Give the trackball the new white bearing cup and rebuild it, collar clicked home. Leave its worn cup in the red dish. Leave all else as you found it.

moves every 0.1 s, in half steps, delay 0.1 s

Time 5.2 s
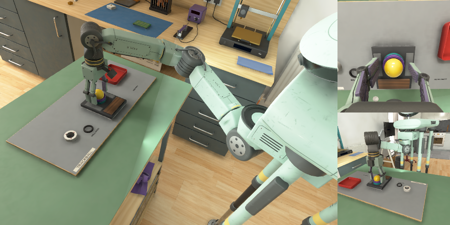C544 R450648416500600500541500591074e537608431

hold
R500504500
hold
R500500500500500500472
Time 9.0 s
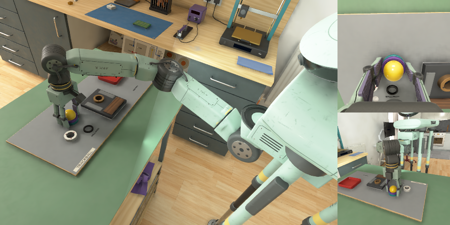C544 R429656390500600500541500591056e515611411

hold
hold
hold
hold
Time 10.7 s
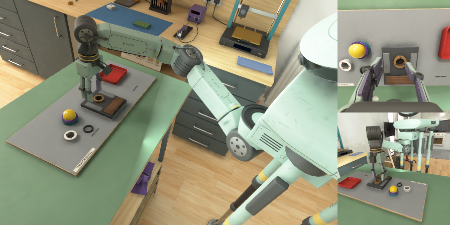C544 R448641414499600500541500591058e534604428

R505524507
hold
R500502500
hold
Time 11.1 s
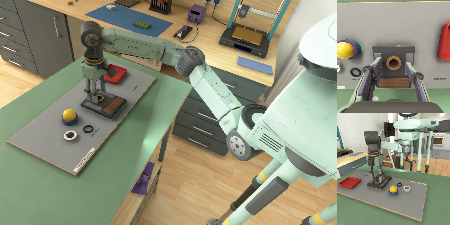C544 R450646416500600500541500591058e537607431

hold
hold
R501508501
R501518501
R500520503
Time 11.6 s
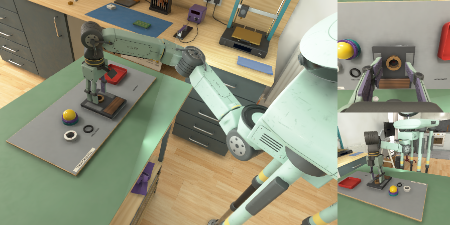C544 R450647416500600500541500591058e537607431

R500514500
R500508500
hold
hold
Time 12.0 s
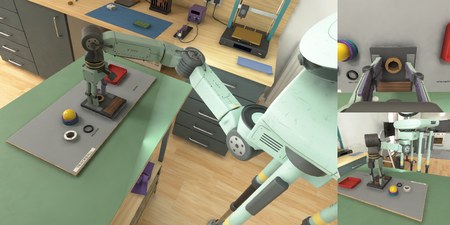C544 R450650417500600500541500591058e537609432

R500500500500500500472
hold
hold
hold
hold
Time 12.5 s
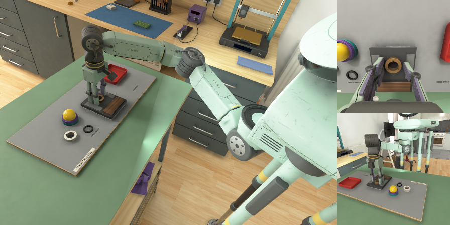C544 R450650417500600500541500591045e537609432

hold
hold
hold
hold
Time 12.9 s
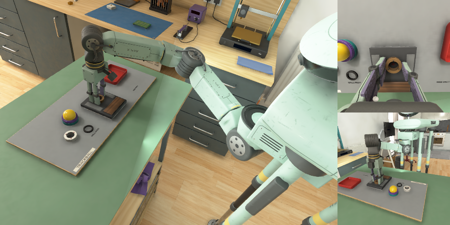C544 R450650417500600500541500591040e537609432

hold
R502480507
R502462518
R507462555500502500500
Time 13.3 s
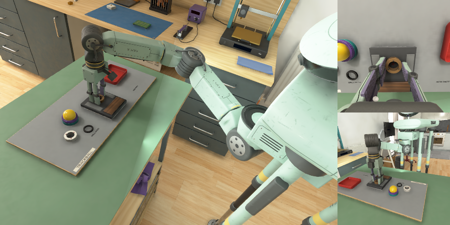C544 R450649417500600500541500591039e537608432

R510476589500504500500
R511490608500504500500
R511496611500504500500
R511500608500504500500
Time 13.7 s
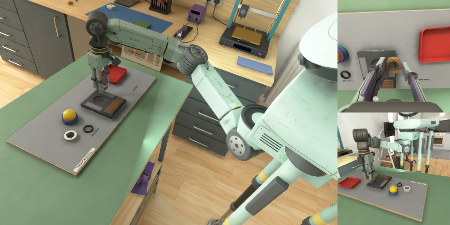C544 R452643433500600499542501591039e539606432

R512502610503506500500
R511506606
R510510600503504500500
R507524573501504501500
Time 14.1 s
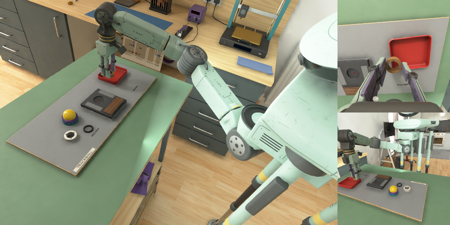C544 R455643456500600499545501589039e538607432

R504536544501504501500
R500538521503504500500
R499534507501506499500
R500524500
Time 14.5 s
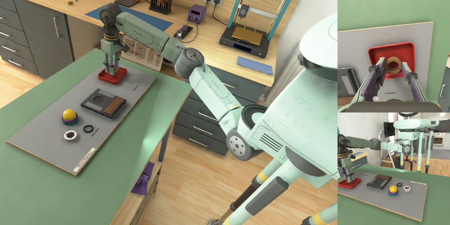C544 R456650467500600500548500588039e537610432

R500516500
R500508500
hold
hold
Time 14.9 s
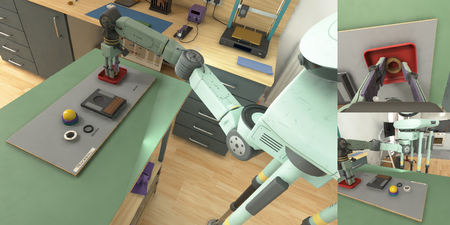C544 R456653467500600500550500587039e537611433

hold
hold
R500502497
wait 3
R500502500500500500510
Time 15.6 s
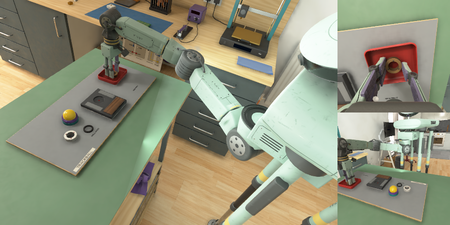C544 R456653466500600500550500587039e538611433

R500502500500500500509
hold
hold
R500486500
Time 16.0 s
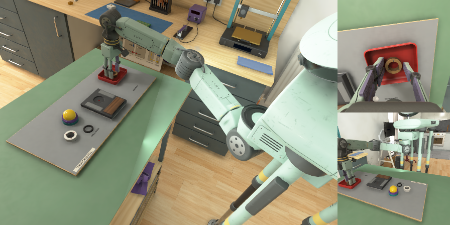C544 R456654466500600500550500587049e538612433

R500462497
R496442478
R488434447500498500500
R484448416500496500509
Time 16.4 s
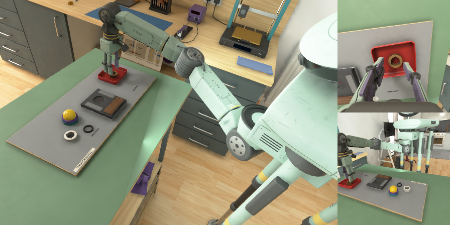C544 R456645464500600500550500587049e537608431

R480472396500496500500
R478492389
R476500385499496499500
R478500387
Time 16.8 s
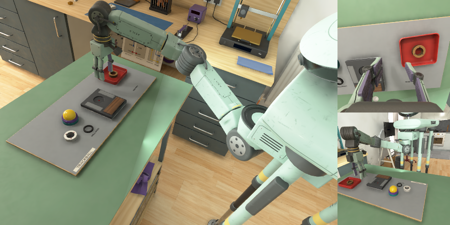C544 R451640442500600500547500588058e537604430

R478500387499498501500
R476500385499498501500
R476500385499496499500
R476500385499496499500
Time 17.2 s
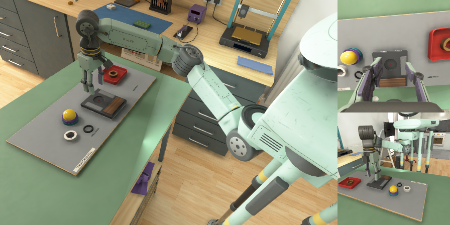C544 R446640418500600500546500589058e533604427

R476500385
R478500387499496501500
R478500387
R478504389
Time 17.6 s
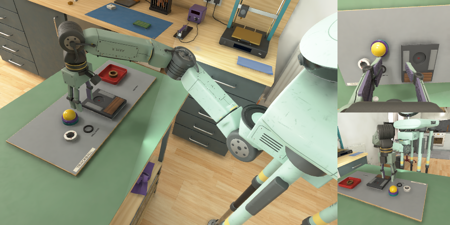C544 R441640394500600500543500590058e525603420

R478510392500498500500
R482524403499496499500
R486540429499496499500
R491546459
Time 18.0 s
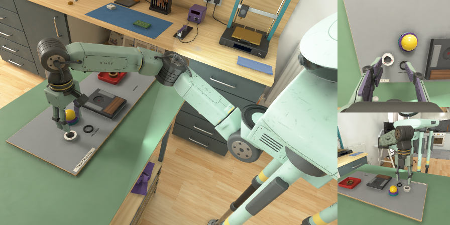C544 R437643373501600500541500591058e517603410

R496540483499498501500
R498526496
R500512500
hold
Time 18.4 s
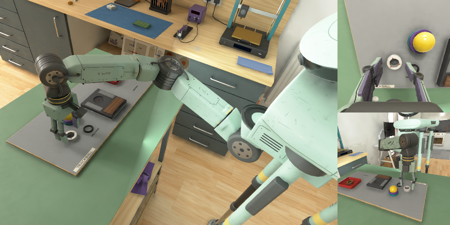C544 R436650369500600500540500592058e515607409

hold
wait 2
R500508503
R500516506
R500518506
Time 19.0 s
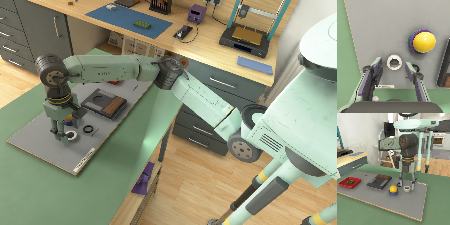C544 R436651369500600499540501592058e515608409

R501514501
R500508500
hold
hold
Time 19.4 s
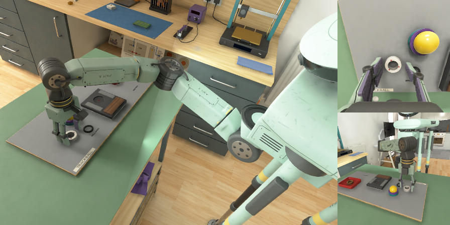C544 R436654370500600500540500592058e515609410

R501500499500500500472
hold
R500500500
hold
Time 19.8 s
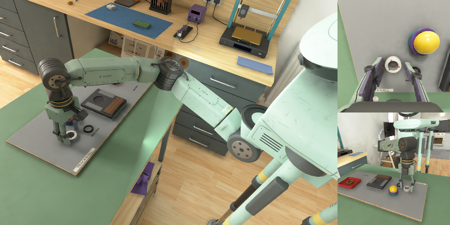C544 R436654370500600500540500592049e515609410

hold
hold
hold
hold
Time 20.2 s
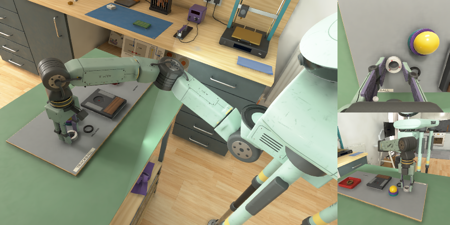C544 R436654370500600499540500592040e515609410

hold
hold
R500476500
R502448507
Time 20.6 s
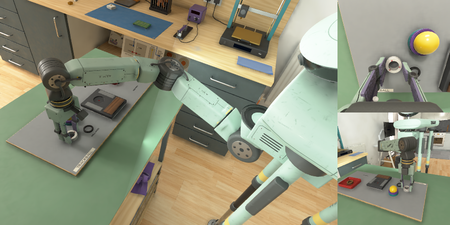C544 R436654370500600500540500592040e515609410

R509428529
R518428558
R526452585
R532476603
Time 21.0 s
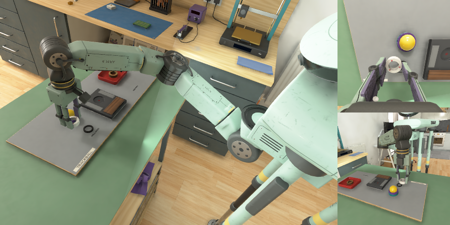C544 R438640378500600499540501592040e518603411

R535494611
R534500613
R533506610
R530514602
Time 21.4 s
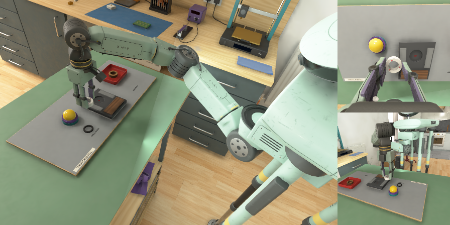C544 R446638401500600499540501592040e528603422

R523524577
R516534551
R509538526
R503530508
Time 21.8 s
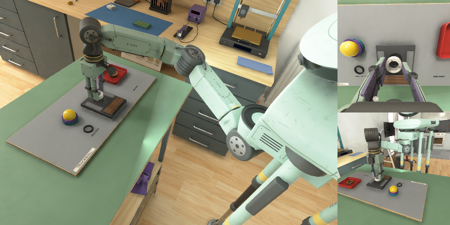C544 R450644416500600499540501592040e536606430

R500516500
hold
hold
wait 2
R500504500
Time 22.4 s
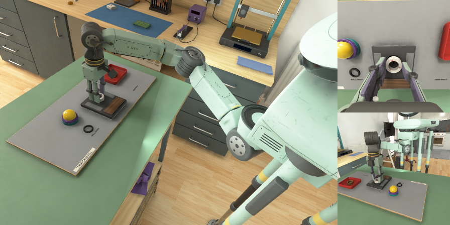C544 R450647416500600499540500592040e537608431

R499508501
R499510501
R500510500
R500508500
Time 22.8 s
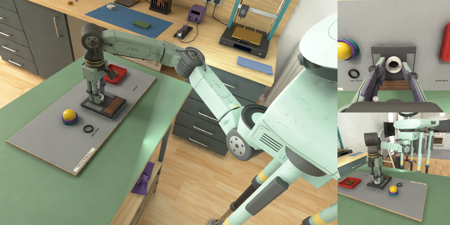C544 R450649416500600499540501592040e537608431

R500508500
hold
hold
hold
R500500500500500500516
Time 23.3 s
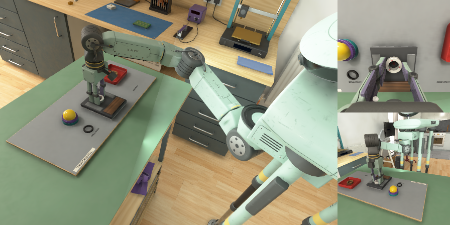C544 R450650416500600499540500591040e537609432

hold
hold
hold
hold
